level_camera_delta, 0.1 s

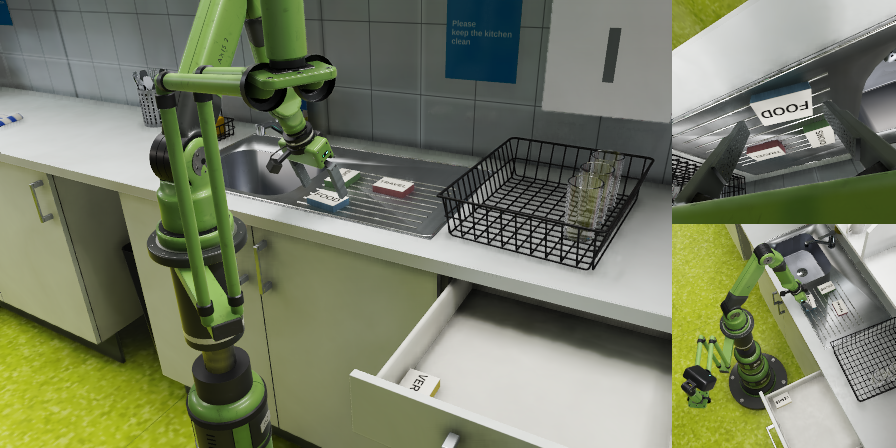R -58 531 1228, 27 91 31, -75 0 66, 100. Camera 1408, -3 45 89, 100 6 0

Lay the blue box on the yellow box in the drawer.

R506523507
